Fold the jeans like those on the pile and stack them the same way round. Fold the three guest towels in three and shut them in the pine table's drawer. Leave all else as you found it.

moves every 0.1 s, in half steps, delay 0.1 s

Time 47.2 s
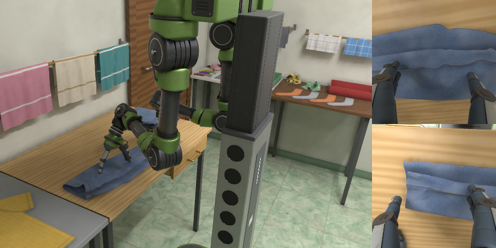C524 R475694645501600500465500406126t500425646i512573647m488574647e548645594 L425694568500600500432500427126t500575645i512426647m488426647e484644508

R476494483500506500500 L478496493
R476494483 L478498493
R476496483501506502500 L477498494
R475496482 L477498494
R475498482500506500500 L477498494501498502500
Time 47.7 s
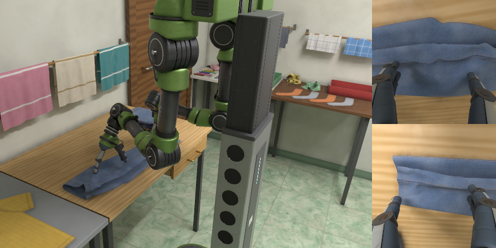C524 R470693642501600500462500408126t500425646i512574647m488574647e545645596 L421693567501600500433500426126t500575645i512426647m488426647e482644509

R473498483498506501500 L479498495
R473498483498506501500 L479500495
R475500482 L479500495
R476500483500504500500 L479502495
R476504483 L480506497
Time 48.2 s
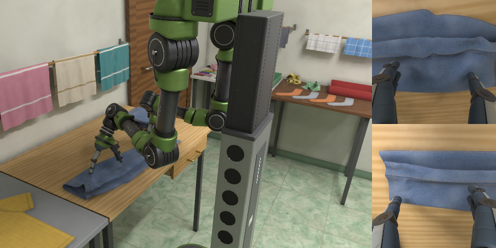C524 R465693638500600500459500409126t500425646i512574647m488574647e540645597 L416693566500600500433500425126t500575645i512426647m488426647e481644511

R476508483 L478508498
R476510485501502502500 L481510499
R478512484 L481512499
R481512485500502500500 L483512498
R484512486 L486510498
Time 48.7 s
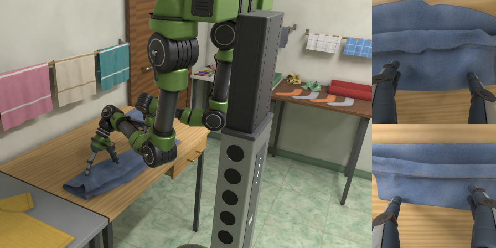C524 R460695636500600500457500410126t500425646i512574647m488574647e536645598 L412695565500600500433500425126t500575645i512426647m488426647e479644512

R486510490 L490508498
R489508492 L493506499
L495504498
R498502496 L497502499
hold
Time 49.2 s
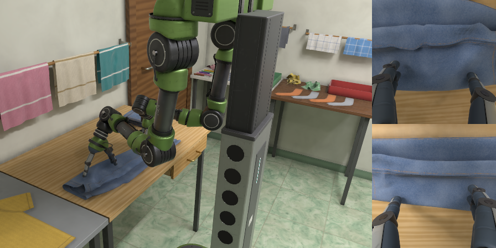C524 R457697634500600500457500410126t500425646i512574647m488574647e534645599 L410697565500600500433500425126t500575645i512426647m488426647e478643513

hold
R502502499 L502502499
R502506499 L502504499
R502510499501502502500 L504510498
R504514498 L505512497
R507516496 L511514494
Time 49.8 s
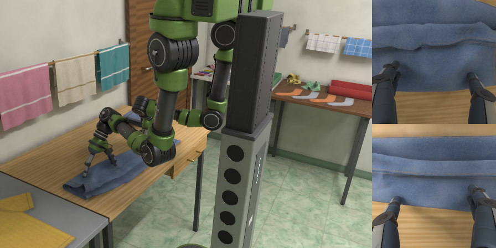C524 R457698634500600500456500410126t500425646i512574647m488574647e534645599 L410698565500600500433500425126t500576645i512426647m488426647e478643513

R512516494 L516514492
R518512491 L521512489
R521508489 L525508487
R520504487 L527504486
R522502486 L527500486
